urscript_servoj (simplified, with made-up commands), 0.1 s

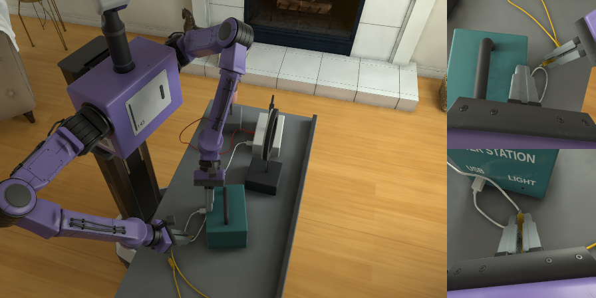R joints 142 66 -6 129 4 -3 66, 396 -230 50, 38 58 -72, 86 -51 4, 11. L joints 124 0 48 111 45 18 81, 435 -131 138, 31 -57 -76, -88 -48 -1, 0. Torso joints 743. Base. Camera 827 -626 1140, -36 55 -75, 85 53 -2
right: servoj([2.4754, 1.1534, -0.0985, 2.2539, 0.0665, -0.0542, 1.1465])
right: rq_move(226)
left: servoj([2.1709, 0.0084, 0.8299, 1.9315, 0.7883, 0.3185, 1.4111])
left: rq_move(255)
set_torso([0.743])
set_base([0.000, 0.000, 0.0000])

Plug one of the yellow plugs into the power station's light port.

right: servoj([2.3443, 1.2308, 0.0447, 2.3240, 0.0499, 0.2182, 1.1303])
right: rq_move(255)
left: servoj([2.1636, -0.0068, 0.8200, 1.9187, 0.8011, 0.3095, 1.4093])
set_base([0.000, 0.000, 0.0001])
